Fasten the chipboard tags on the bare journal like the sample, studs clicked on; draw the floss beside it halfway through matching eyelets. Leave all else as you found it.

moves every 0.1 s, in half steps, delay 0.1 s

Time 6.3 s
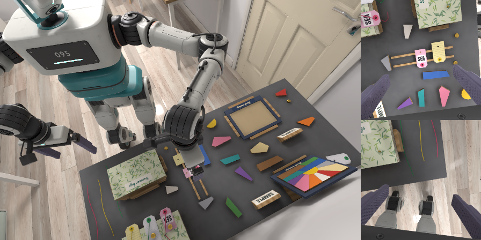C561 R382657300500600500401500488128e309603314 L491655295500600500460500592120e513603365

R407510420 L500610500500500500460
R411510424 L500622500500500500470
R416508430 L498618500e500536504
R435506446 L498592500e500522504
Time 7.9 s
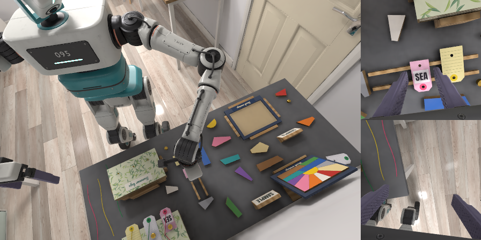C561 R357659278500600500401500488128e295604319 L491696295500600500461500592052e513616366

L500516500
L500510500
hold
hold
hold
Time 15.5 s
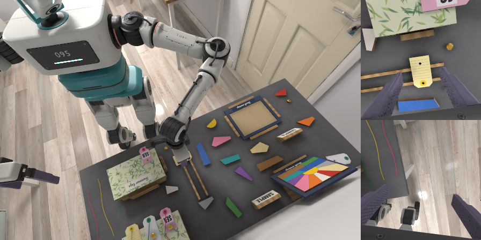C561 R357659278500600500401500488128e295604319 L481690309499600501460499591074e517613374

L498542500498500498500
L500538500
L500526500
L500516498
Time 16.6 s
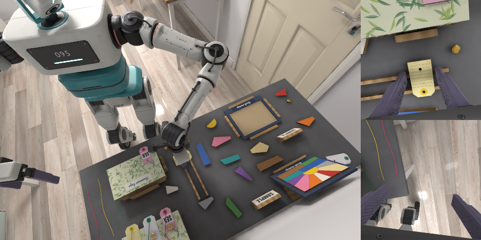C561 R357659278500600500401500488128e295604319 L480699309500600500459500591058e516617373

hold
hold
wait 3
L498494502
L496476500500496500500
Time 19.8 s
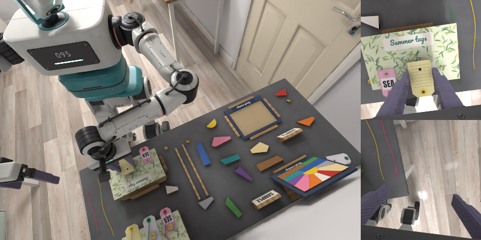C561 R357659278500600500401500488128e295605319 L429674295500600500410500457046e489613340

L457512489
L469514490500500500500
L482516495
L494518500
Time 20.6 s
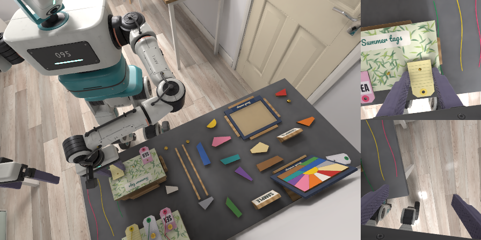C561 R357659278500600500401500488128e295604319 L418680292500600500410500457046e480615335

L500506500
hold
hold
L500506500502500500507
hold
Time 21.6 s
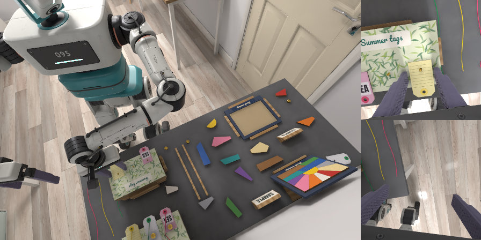C561 R357659278500600500401500488128e295604319 L419681292500600500410500457052e480615335

hold
L498492500
L502478502500500500495
L517464511500502500500
L538458525500502500490
L565470542500502500500
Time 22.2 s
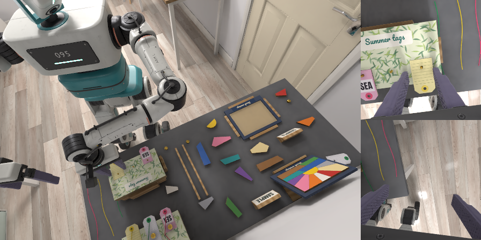C561 R357659278500600500401500488128e295604319 L421675294500600500409500458042e485613337

L586488556500504500495
L598498565502504500500e591492572
L602500567502504500496
L602502567502504500500
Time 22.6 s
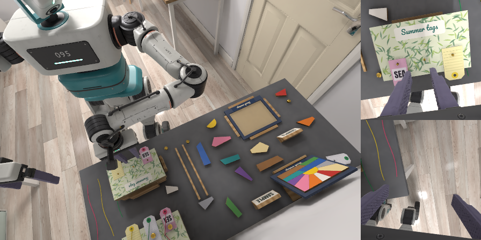C561 R357659278500600500401500488128e295604319 L440672307500600500408500460034e504611353

L598506567502504498500
L582522556502504498500
L563540542
L538562525
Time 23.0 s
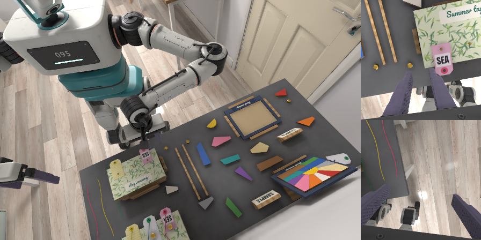C561 R357659278500600500401500488128e295604319 L460676320500600500407500463034e516612372

L517574511
L504564502
L500542500
L500520500
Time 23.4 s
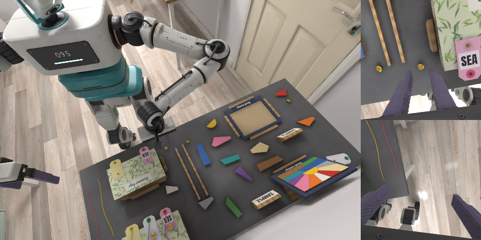C561 R357659278500600500401500488128e295604319 L463689322500600501407500463034e517616374

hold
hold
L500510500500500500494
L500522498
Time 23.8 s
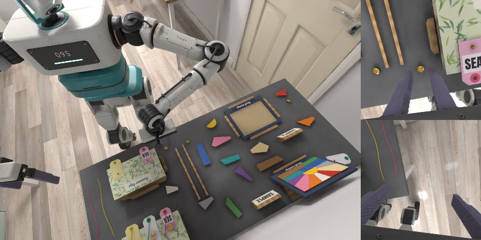C561 R357659278500600500401500488128e295604319 L463691322500600501407500463034e517617374

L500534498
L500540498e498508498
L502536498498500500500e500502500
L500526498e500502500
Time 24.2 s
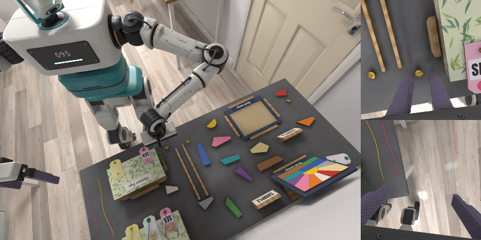C561 R357659278500600500401500488128e295604319 L463698322500600500407500463028e516618373

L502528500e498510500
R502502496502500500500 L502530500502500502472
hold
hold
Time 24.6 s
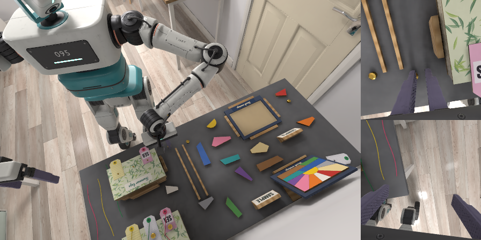C561 R357659278500600500401500488128e295604319 L464698322502600501407502462007e516618373

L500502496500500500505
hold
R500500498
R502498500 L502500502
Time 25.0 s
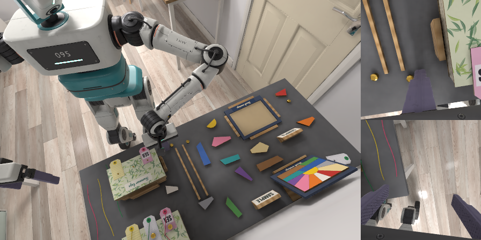C561 R357660277500600500401500488128e295605319 L465699321502600502407503462000e516618373

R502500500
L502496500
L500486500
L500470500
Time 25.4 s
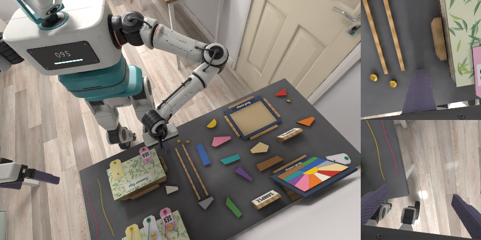C561 R357659278500600500401500488128e295604318 L465698322502600501407502462000e516618374

L500448498500500502500
L500430500500500502508
L500424502500500502500
L504432504500498502518
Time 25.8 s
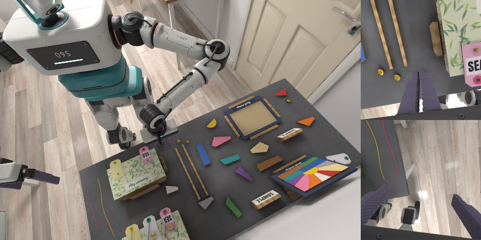C561 R357659278500600500401500488128e295604318 L465688322501600500407501462006e517615375

R498500500 L517464511500494502500
L533502520500488500510
L546540531500482500500
L552560534500482500500
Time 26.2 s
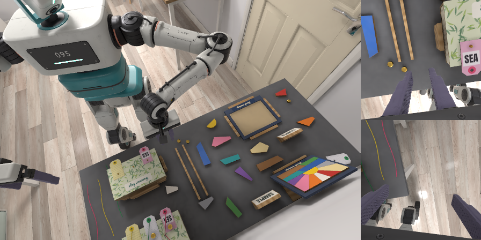C561 R357659278500600500401500488128e295604319 L470680325500600500410500456034e520612384

L542552527500486500500
L527534518500490500500
L513516509
L504504502
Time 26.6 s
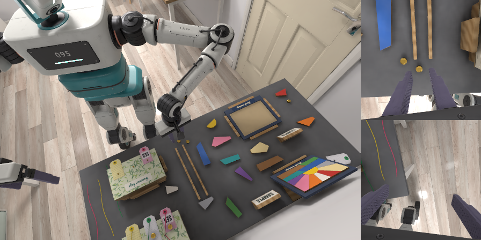C561 R357659278500600500401500488128e295604319 L478690330500600500415500448034e522612391

hold
hold
L500510500500500500494
L498522500500500500493
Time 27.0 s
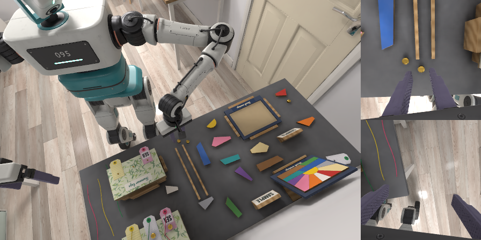C561 R357659278500600500401500488128e295604319 L478691330500600500415500448034e522612391

L498534500
L498538498
L500534500
L500526500
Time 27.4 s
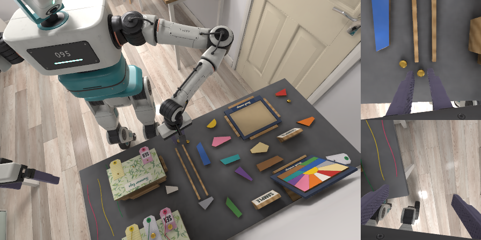C561 R357659278500600500401500488128e295604319 L478699330500600500415500448027e521615389

L500518500
L500510500e498494494
Le498494494
hold
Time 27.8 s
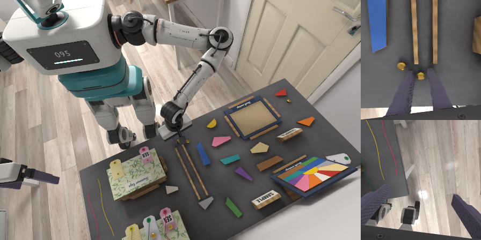C561 R357659278500600500401500488128e295604319 L478701330500600500415500448027e521614389

hold
L500504500500500500473
hold
hold
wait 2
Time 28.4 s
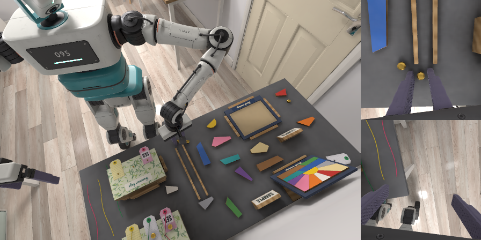C561 R357659278500600500401500488128e295604319 L478701330500600500415500447017e521614389

hold
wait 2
L498490498
L494472496
L479442485
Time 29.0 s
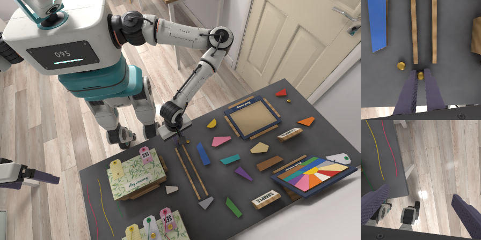C561 R357660278500600500401500488128e295604319 L477698330500600500415500447014e521614389

L462420473
L444412462
L435414456
L423432447
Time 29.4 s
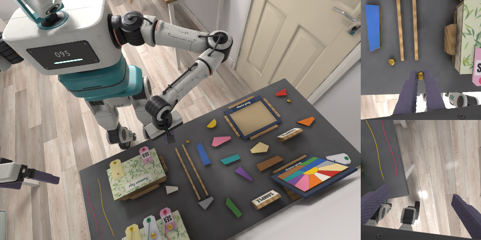C561 R357659278500600500401500488128e295604319 L468682323500600500415500447014e520612381

R502500500 L414454440
R500500500 L404474433e437496396
L398488429500500500500e427496399
L398492431
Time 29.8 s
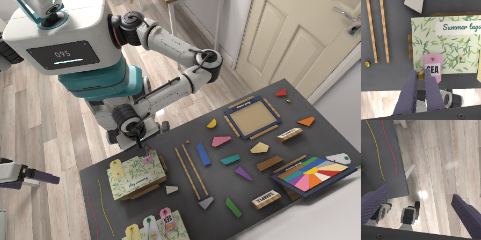C561 R357659278500600500401500488128e295604319 L446673308500600501415501447014e504611353

L406494436
L427496449
L452498467
L479500485
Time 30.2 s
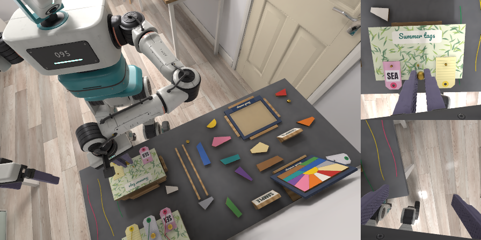C561 R357659278500600500401500488128e295604319 L429672297501600501415501447014e489611340

hold
L500500498
hold
L498502500
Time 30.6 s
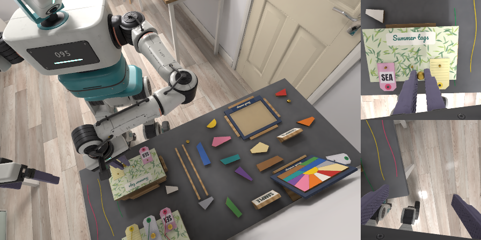C561 R357659278500600500401500488128e295604319 L429671296500600500415500447014e489612340

L490506493
L479510487
L467516478
L460520473
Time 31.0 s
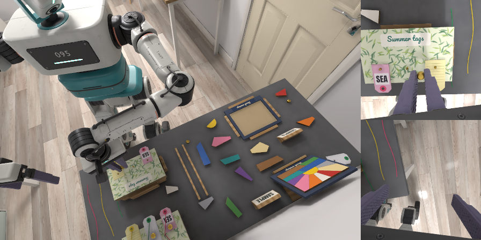C561 R357659278500600500401500488128e295604319 L425674293500600501415501447014e484613337

L467520478
L481520487
R502500500 L494520496
L500518500
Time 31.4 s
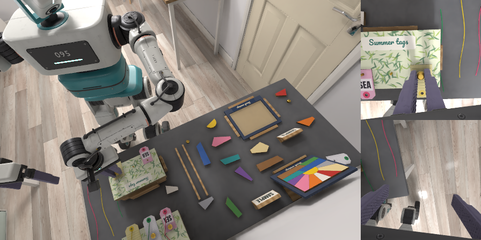C561 R357659278500600500401500488128e295604319 L420678290500600501415501447014e479614335

L500512500
L500508500
L500506500
L500504500
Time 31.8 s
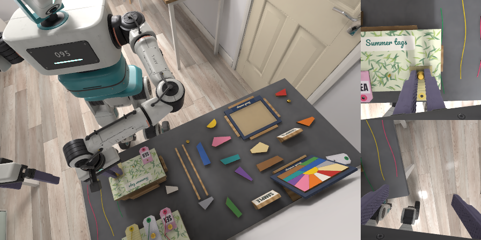C561 R357659278500600500401500488128e295604319 L420680290500600500415500447014e479616335

hold
hold
R498500500 L500504500500500500510
L500504500500500500509
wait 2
L500496500
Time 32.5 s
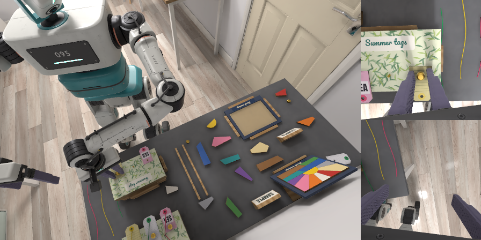C561 R357659278500600500401500488128e295604319 L420680290500600500415500447023e479616335

L500488498e500486498
L500480498
L500478500
L500484500
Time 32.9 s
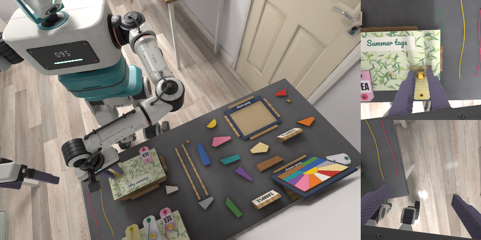C561 R357659278500600500401500488128e295604319 L420678289500600500415500447023e479614334

hold
hold
L500500500500500500477
hold
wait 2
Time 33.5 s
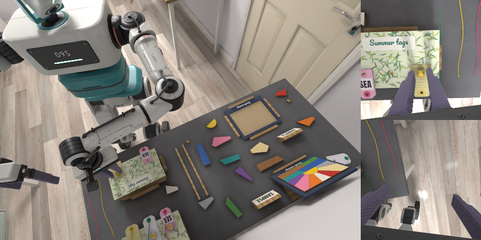C561 R357659278500600500401500488128e295604319 L420676289500600500415500447023e479613334

hold
hold
hold
L500504500
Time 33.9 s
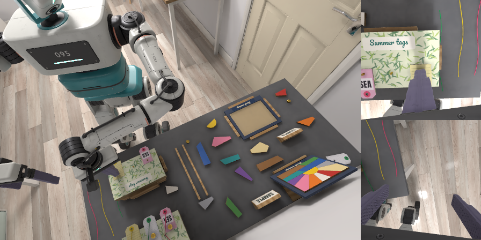C561 R357659278500600500401500488128e295604319 L420676289500600500415500447000e479613334

L500508500
L500512500
L500514500
L500520500
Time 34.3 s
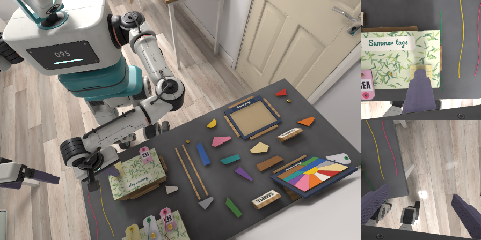C561 R357659278500600500401500488128e295604319 L420677289500600500415500447000e479613334

L500528500
L500532500
L502536502
L500536502
hold
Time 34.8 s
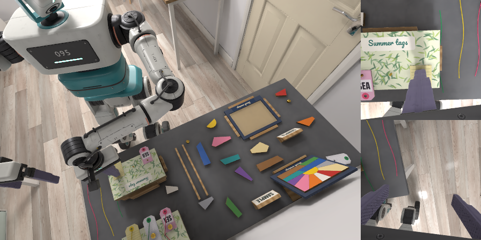C561 R357659278500600500401500488128e295604319 L420677289500600499415500447000e479614335

hold
L500524500
L502508500502500500528
L506480498
L514454495500500500534
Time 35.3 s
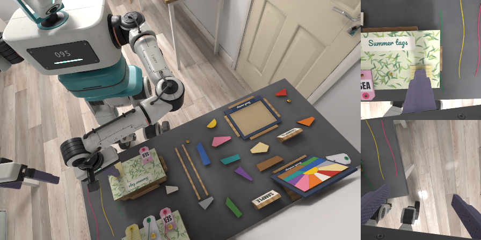C561 R357660277500600500401500488128e295605319 L420676289500600500415500447000e480613335

R502498500 L522446495
R502500500 L526460494
R502502500 L516480495
hold
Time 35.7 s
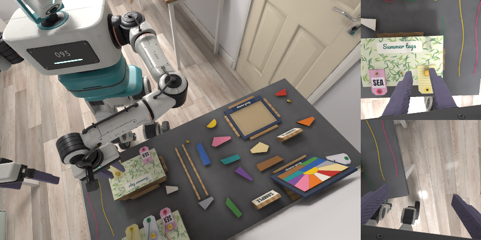C561 R357659278500600500401500488128e295604319 L425667288500600500415500448034e482610335

hold
L500500500
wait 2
R498500500 B500500502
B500500507
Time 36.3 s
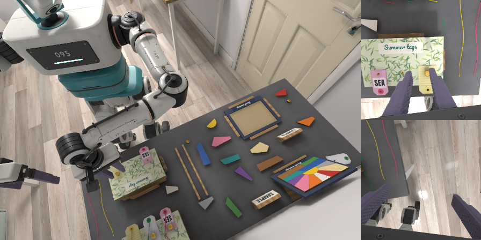C561 R357659278500600500401500488128e295604319 L425667288500600500415500448034e482609335

B500500513
B500500520
B500500527
R502500500 B500500534
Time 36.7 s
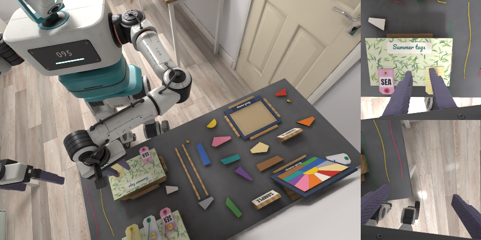C561 R363659276500600500401500483128e299604315 L431667290500600500418500443034e485609339

B500500541
B500500547
B500500552
R502500500 L502500502 B500500557
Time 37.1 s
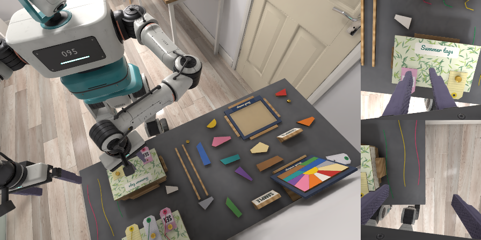C561 R384659275500600500405500468128e315604302 L448667299500600500427500432034e495609357

B500500562
B500500566
B500500570
B500500574
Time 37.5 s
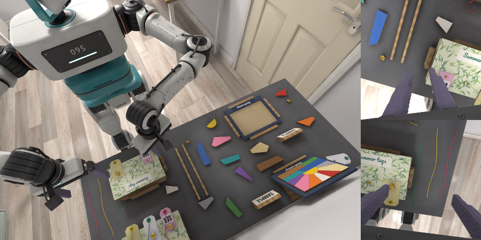C561 R412659278500600500413500450128e339604291 L470667314500600500442500418034e504609380

L500500500500498500500 B500500577
B500500579
B500500580
B500500582
